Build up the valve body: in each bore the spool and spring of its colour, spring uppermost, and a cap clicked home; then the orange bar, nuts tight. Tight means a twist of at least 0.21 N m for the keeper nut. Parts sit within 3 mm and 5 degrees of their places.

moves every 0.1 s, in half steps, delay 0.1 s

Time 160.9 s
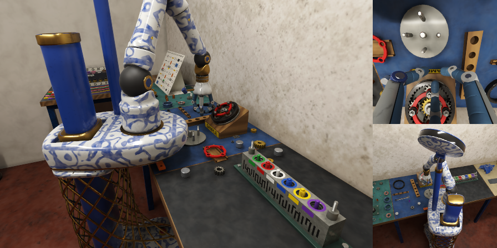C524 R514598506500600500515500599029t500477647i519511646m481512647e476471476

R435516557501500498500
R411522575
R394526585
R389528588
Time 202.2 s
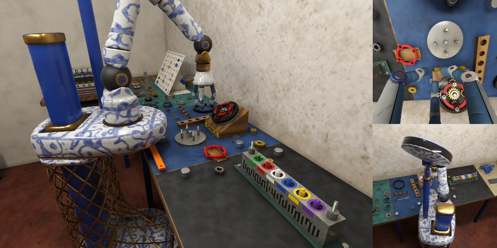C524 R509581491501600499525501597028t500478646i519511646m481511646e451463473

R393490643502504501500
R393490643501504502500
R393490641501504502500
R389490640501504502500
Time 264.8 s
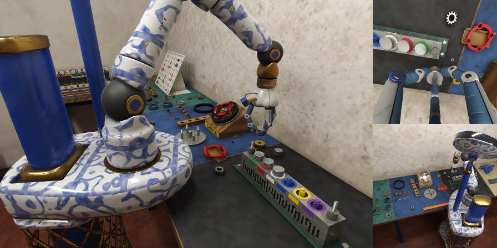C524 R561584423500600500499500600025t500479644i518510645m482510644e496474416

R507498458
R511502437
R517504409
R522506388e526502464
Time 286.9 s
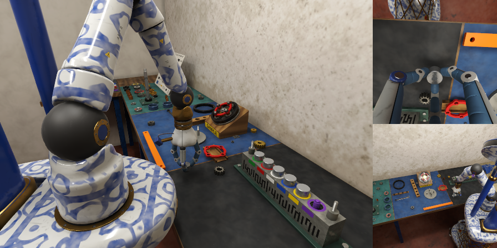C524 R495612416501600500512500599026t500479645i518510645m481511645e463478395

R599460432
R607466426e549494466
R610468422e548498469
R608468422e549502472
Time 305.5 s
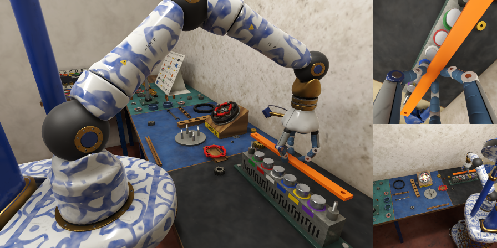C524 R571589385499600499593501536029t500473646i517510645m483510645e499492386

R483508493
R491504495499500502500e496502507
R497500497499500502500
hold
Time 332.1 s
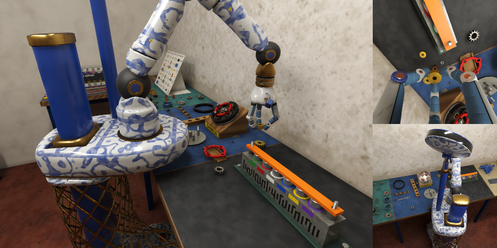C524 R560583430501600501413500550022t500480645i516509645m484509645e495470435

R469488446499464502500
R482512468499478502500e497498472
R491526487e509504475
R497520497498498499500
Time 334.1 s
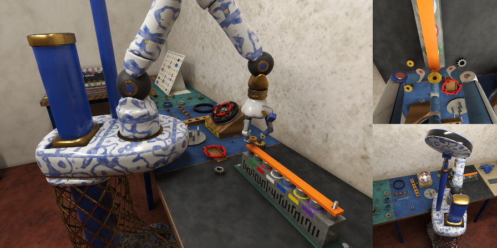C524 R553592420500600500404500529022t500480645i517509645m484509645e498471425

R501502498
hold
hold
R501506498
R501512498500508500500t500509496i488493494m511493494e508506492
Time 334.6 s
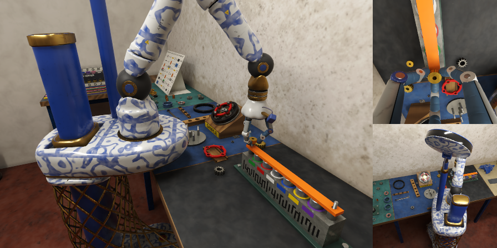C524 R553593420500600500404500529022t500480645i517509645m484509645e499471425

R501510498500548500500e507504498
R501504498500592500500t500508497i489494495m511494495
R499500498498616499500
R499500498498622501500
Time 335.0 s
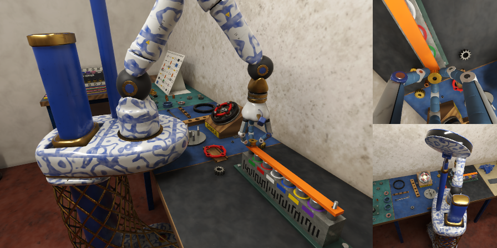C524 R553594420500600500425500566023t500480645i516510645m483510645e499472425

R501500498499622502500
R501500496500622500500
R499498496498622499500
R499498498498622499500t500506497m510491494
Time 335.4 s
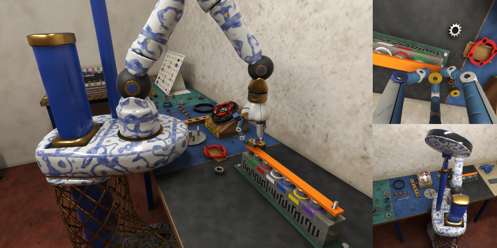C524 R553594420500600500501500600023t500481645i517510646m484511645e500472431

R499500496498622501500e504506538
R499498496500622500500
R501498496498622499500
R499498496498622499500
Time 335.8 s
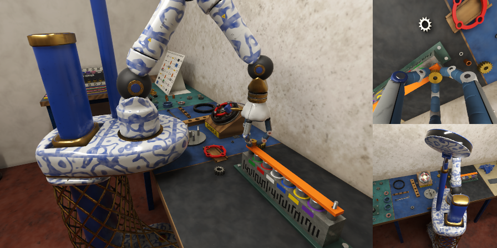C524 R553594420500600500584500555023t500481645i518510646m484511645e501473439

R499498496498622499500e504512540
R499498496500622500500
R499498496498622499500i487494493m508492495
R499498496498622499500
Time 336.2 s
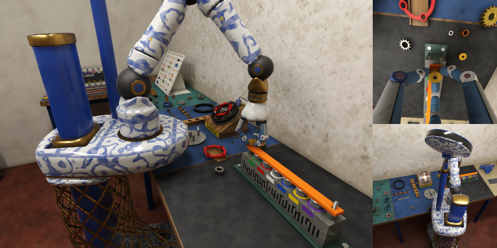C524 R553594420500600500596500472023t500480645i519508646m485510645e502476447

R499496496498624499500
R499496496498622499500i487496494m507493496e506520547
R499496496498622499500
R499496496499622498500
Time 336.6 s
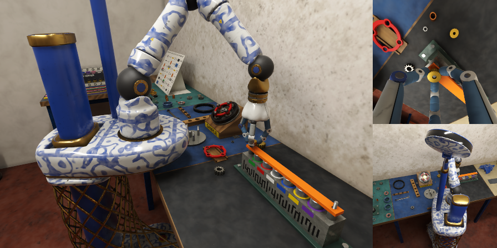C524 R553594420500600500541500409023t500479646i518508645m484508645e503480456

R499496496499624498500
R499496496498624499500t500510496i488497495e505532549
R501496496498622499500
R501496496499620498500t500510496i490497495m509496495
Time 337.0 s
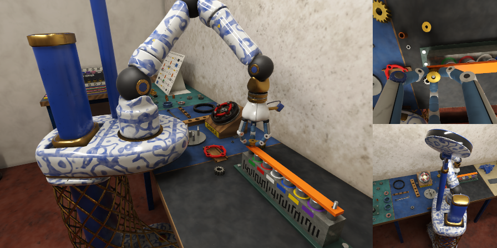C524 R553594420500600500456500410023t500478646i515509645m483507645e504486465

R501496496499622498500t500510496i492496496
R501496496498622499500e509540544
R502496494498624499500
R502496494499614498500i494495497m513495494
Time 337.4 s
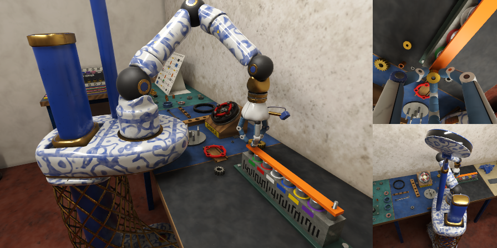C524 R553594420500600500406500465023t500479646i514509644m481508646e505491471

R501496496499574498500
R501496496500530500500
Ri495495497m514491493
hold
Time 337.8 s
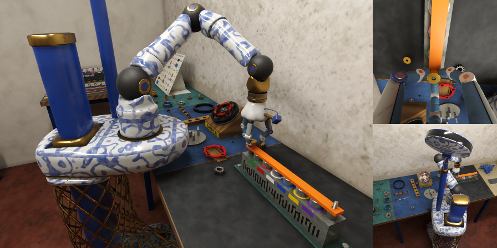C524 R553594420500600501400500508023t500480645i514509645m481510646e506496475

R501496496498492499500t500506498i496497498m510493495
R501496496498452499500t500502499i498499499m503498498e496488493
R503494497500408500500t500499500i501500500m500501500
R502494499502384501500t500499500i502500500m500502500
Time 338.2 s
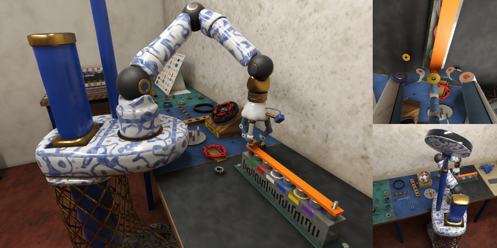C524 R553594420500600500403500476025t500479646i514509645m479510646e506493473

R502494501502378501500t500498500i502501500m500502500e489462464
R499496502500378500500t500498500i503502500m499502500
R499498502500378500500t500498499
R499498502502380501500
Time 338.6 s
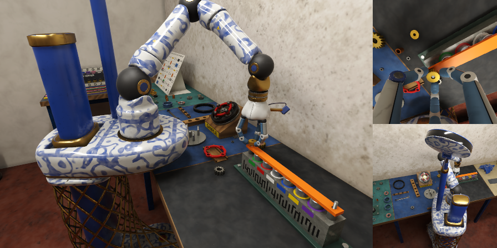C524 R553593420500600500456500410030t500476646i517510645m479512646e503485465

R500498500501380502500
R500498500501380502500i502501500e494476461
R500498500502380501500t500499501i503502501m499500500
R499500502502378501500i504502501
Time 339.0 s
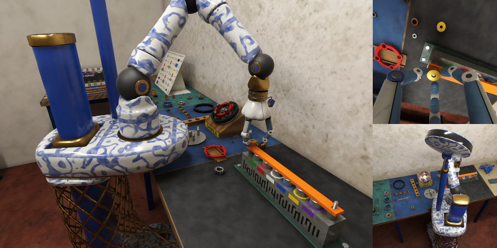C524 R553593420500600500541500409032t500475645i519511645m478513646e502479456

R500500500500378500500t500499501
R500500500500380500500t500499501i503501501m499501500e495482464
R500498500502380501500i502501501
R500500500501380502500
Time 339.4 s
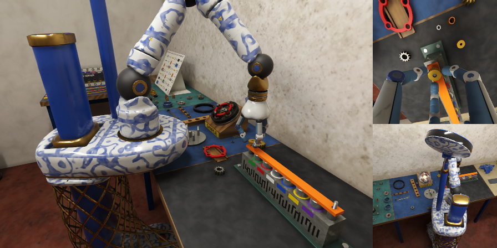C524 R553593420500600500596500473036t500474647i522513646m477513646e501475447

R500500500501380502500
R500498500502380501500e496490468
R498498499502380501500
R500500500502380501500
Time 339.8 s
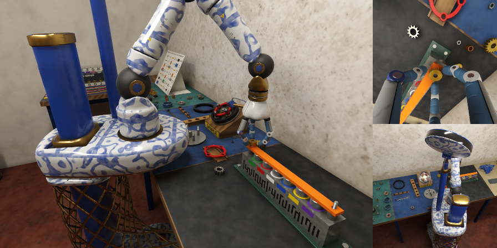C524 R553593420500600500583500556037t500474647i523513646m477514646e500473440

R500500500502380501500i501500500
R500500500502380501500
R500498500500378500500
R500498500501380498500e494496476
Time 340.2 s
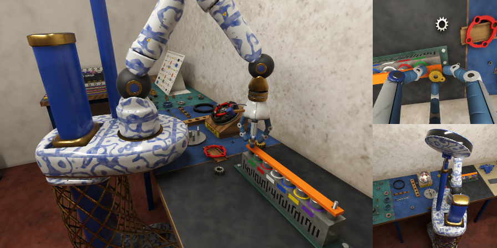C524 R553593420500600500510500600038t500474647i523513646m477514646e500472433

R498500499502380501500
R498500501502378501500
R500500500502378501500t500503500i498499500m502499500
R500500500502380499500t500505500i496498500m504498500
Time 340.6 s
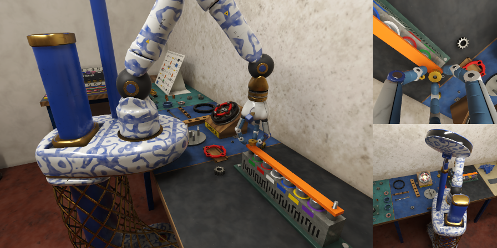C524 R553593420500600500438500579038t500474647i524513646m477514646e499472428

R500500500502388499500t500505500i496498500
R500498500501428498500t500505500i496498500m504498500
Rt500505500i496498500m504497500
R500498500500496500500t500505500i496498500m504497500
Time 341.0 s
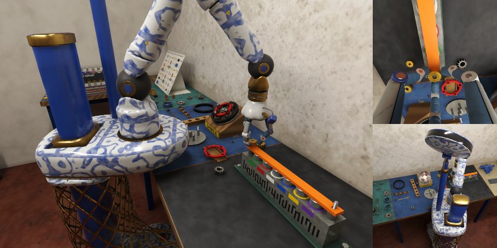C524 R553593420500600500403500525027t500480647i519511647m481511647e498471423

R500500500t500501500i496498500m500499500
R500500500500508500500t500500499i496498500m500500499e500502492
R500500500500550500500t500505498i497498499m505497498e500500494
R500502500500594500500t500509497i493496496m510494496
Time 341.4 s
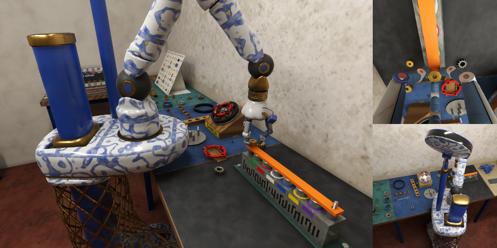C524 R553593420500600500405500531025t500480647i517509647m481512647e498471422

R499502502499616502500t500511496i490495494m513491494
R500502500499620502500t500511496i488495494m513490494
R500502500498622501500t500512495i486495493m513490493
R500502500498622499500i485494493m513489493
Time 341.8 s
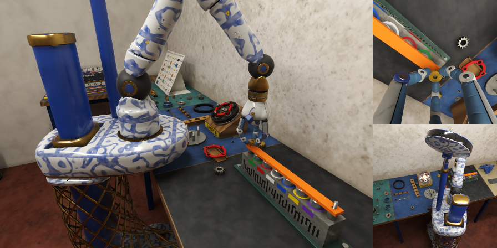C524 R553593420500600500468500595022t500482647i517509646m483512647e499471427

R502502501498620499500i485494493
R502502501500620500500
R502502499500620500500
R502502499498622499500
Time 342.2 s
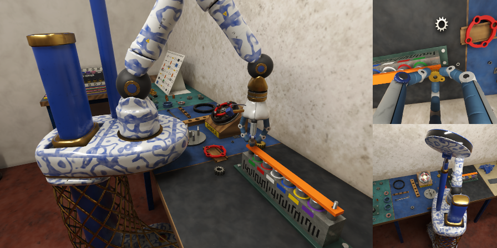C524 R553593420500600500552499585022t500482647i517509646m483511646e499472432

R502502499498620501500
R503502497500622500500e506510539
R503502497500622500500i484495493m512489493
R503502497498622499500
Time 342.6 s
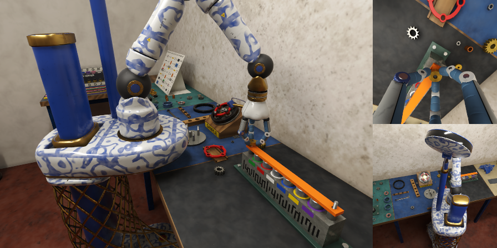C524 R553593420500600501599500515022t500482647i517508646m483511646e500473440

R503502497498620499500
R502502494498622499500
R502502494498622499500i483496492
R502502494498622499500
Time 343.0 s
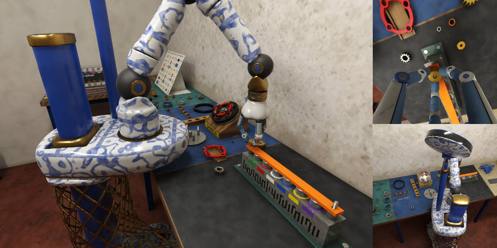C524 R553593421500600500575500434022t500481647i517508646m483510646e501475447

R502502494498620499500
R500502494498620499500t500513494i484497493m512490494e508522546
R500502494498622499500
R499502496498622499500
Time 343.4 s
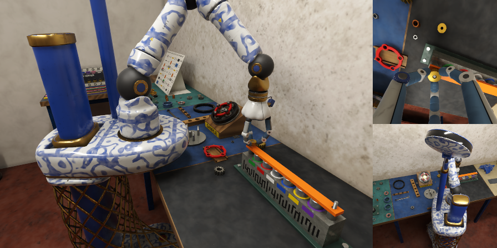C524 R554594421500600501498501400022t500481647i516509646m482509647e502479456

R497502495498620499500
R497502495498620499500
R497502495498620499500
R499502498498620499500i487495494m515491493e509538550
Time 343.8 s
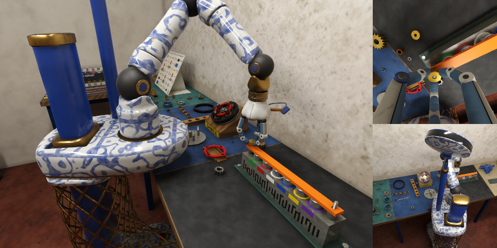C524 R554594420500600501429501429022t500482647i515509646m481509647e503483462

R499502498498622499500
R499502498498614499500
R499502498500572500500
R498502499500528500500
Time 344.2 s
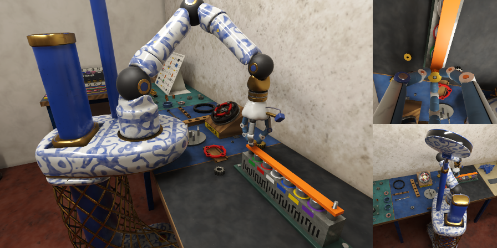C524 R554594420500600500400500506022t500482647i515510646m481510647e505491471

hold
hold
R501502498499452502500t500509496i490495495m512493494
R501502498499402502500t500503499i497498499m504498499
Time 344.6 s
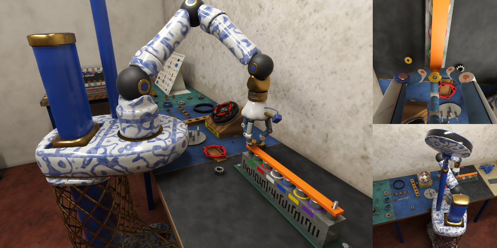C524 R554594420500600500400500497022t500482647i515510646m480509647e505490471

R498502499499380502500t500499500i501500500m500501500e493468465
R498502499500378500500t500499500i502500500m500501500
R498502499502376501500t500499500i502501500m499502500
R498500499502376501500t500499500i503501500m498502500
